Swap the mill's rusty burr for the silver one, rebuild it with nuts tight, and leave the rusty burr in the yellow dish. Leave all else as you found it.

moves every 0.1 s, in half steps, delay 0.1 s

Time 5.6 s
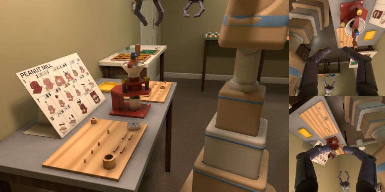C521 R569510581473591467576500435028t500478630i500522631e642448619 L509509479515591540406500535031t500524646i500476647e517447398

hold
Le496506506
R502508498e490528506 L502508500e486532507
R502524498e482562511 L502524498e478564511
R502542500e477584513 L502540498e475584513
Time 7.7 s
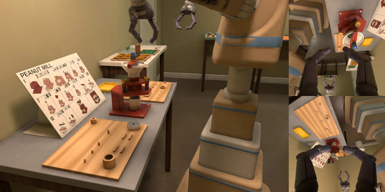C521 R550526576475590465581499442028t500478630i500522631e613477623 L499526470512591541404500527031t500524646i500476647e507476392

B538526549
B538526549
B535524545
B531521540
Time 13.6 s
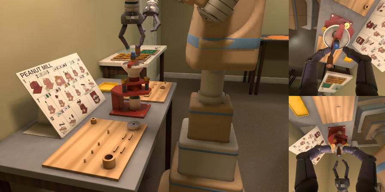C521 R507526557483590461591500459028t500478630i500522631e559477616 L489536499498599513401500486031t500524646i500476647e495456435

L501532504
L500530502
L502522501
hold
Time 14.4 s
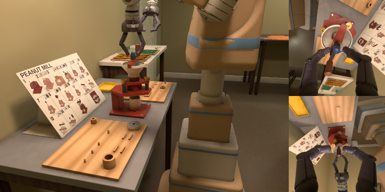C521 R507526557483590461591500459028t500478630i500522631e559477616 L489543500498599514401500486031t500524646i500476647e493460437

hold
Lt500496500i500505500
Lt500496500i500505500
Lt500496500i500505500
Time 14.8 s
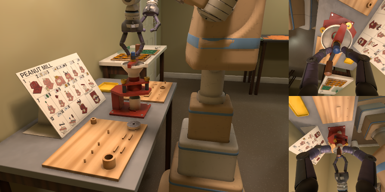C521 R507526557483590461591500459028t500478630i500522631e559477616 L489543500498599514401500486021t500519646i500482647e493460437

Lt500496500i500505500
Lt500496500i500506500
Lt500496500i500501499
Lt500488495i500519491
Lt500476487i500536478
Lt500468479i500547464
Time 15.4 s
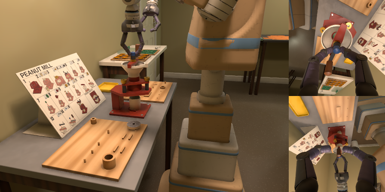C521 R507526557483590461591500459028t500478630i500522631e559477616 L489543500498599514401500486012t500514646i500485646e493460437

Lt500469480i500546466
Li500546466
Lt500470481
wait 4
L503494497
hold
hold
L501494498
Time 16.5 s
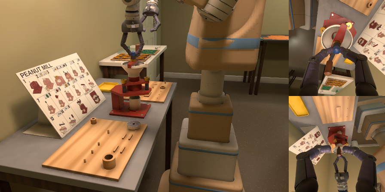C521 R507526557483590461591500459028t500478630i500522631e559477616 L489543500498599514401500486010t500513645i500486646e493460437

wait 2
L501490498
L501486498
L503480497
L503480495
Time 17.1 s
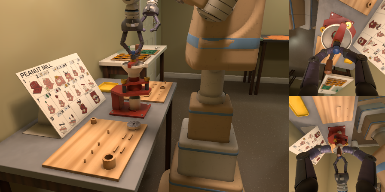C521 R507526557483590461591500459028t500478630i500522631e559477616 L489541500498599514401500486010t500513644i500486646e494459437

L503480495
L501480498
L501478498
L503478497
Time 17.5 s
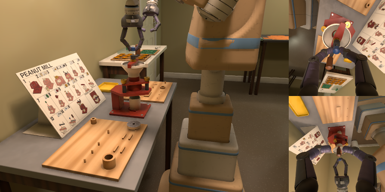C521 R507526557483590461591500459028t500478630i500522631e559477616 L489537500498599514401500486010t500513644i500486646e495457437

L503484497
hold
hold
hold
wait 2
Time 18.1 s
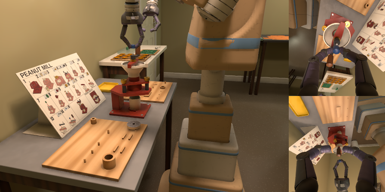C521 R507526557483590461591500459028t500478630i500522631e559477616 L489535500498599514401500486010t500513644i500486646e496456437

L501500498
hold
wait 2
R499488488504498499500 L501486494t500475486i500541474
R494476477509496496500 L497478488502498500500t500480490i500534481
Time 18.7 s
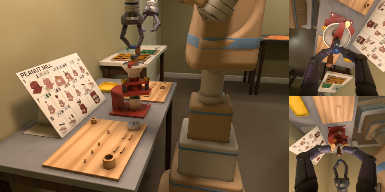C521 R507526557483591461591500459028t500478630i500522631e558476615 L489535500498599513401500486010t500513644i500486646e496455436

R486460458517492494500 L485488471501492498500t500484493i500530485
R478446437523488492500e444400421 L472508451500486498500t500486494i500526487
R476442417525488492500e445388394 L457528432500480500500t500488495i500524489
R476448409521490493500e456396381 L450542422502476500500t500488495i500522490e474526436
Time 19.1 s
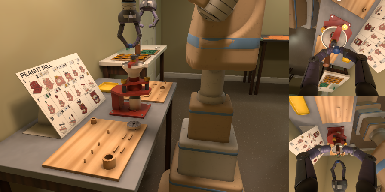C521 R503517548490596472594500466028t500478630i500522631e547457599 L484535493498599514402501478011t500514645i500486646e492457428

R477460415517492494500e470418386 L449554420502474500500t500489495i500520491
R480470429512494497500e482438399 L450562424502474500500i500519492
R488482449508496498500e491462428 L454568429500476500500t500490496
R494488467504498499500e494478452 L458568436500480500500i500518493
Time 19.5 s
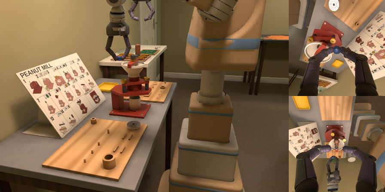C521 R498510531495599484596500471028t500478630i500522631e543442578 L473548476496599515408502461012t500514645i500486646e487465414

R494490467504498499500e494482450 L464562447500482500500
R490496457506496499500e489484439 L474552459500486500500t500490496i500517493
R486516444508496498500e477498431 L485534473500492502500
R485540438508496498500 L489526480500494502500
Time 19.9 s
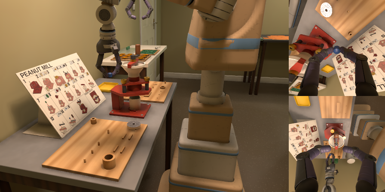C521 R495509523497599488596500473028t500478630i500522631e540439565 L465560466495599514413503450012t500515645i500486646e485472407

R490560449506496499500 L486532477500492500500
R492570467504498501500 L481544472500490500500
R498574482502498501500 L480560468500488500500
R502574489 L479574464500488502500
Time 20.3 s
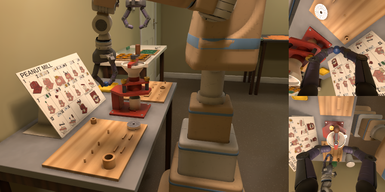C521 R493523513498600493597500475028t500478630i500522631e532446558 L461569460494599514417503445012t500515645i500486646e484479404

R503568495500500500500 L480578470500490502500
R502562500 L486576477500492500500
R504550501 L492576485500494500500
R505532503 L496572493
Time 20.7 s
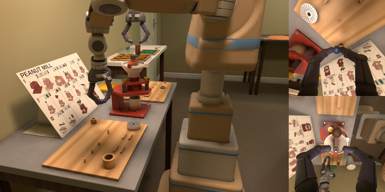C521 R492538512499600493597499475028t500478630i500522631e527454559 L457587454494599514421503439012t500515645i500486646e483491403

R505514503 L501570498e498542519
R502504501 L504568499
L504554501
L504542501
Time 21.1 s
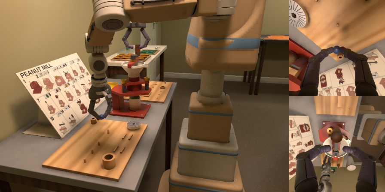C521 R492541512499600493597500475028t500478630i500522631e526455559 L457603453493599514421503438012t500515645i500486646e483500406

L502526501
L502518501
L502512501
L504510501
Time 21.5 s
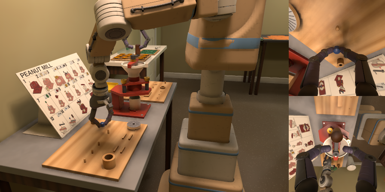C521 R492541512499600493597500475028t500478630i500522631e526455559 L457609453493599514421503438012t500515645i500486646e483504408

hold
L502502501
hold
hold
R502508501 Lt500493497i500513495
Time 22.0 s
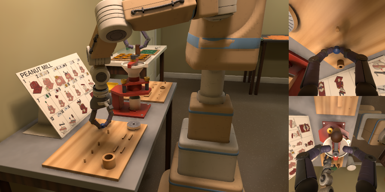C521 R492541512499600493597500475028t500478630i500522631e526455559 L457610453493599514421503438012t500514645i500486646e483504408

R502518501 Lt500498499i500504498
R502530501 Lt500501500i500499500
R502536501 Lt500503500i500497500
R502532500 Lt500505500i500495500
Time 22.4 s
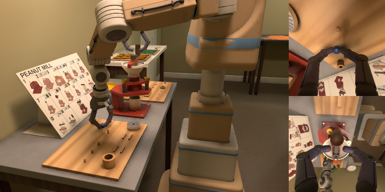C521 R492546512499600493597499475028t500478630i500522631e524459559 L457610453493599514421503438014t500515645i500484646e483504408

R502524500 L504500499t500510501i500491500
L504492499t500512502i500490501
L503482497t500512502i500490501
L503468497i500497500
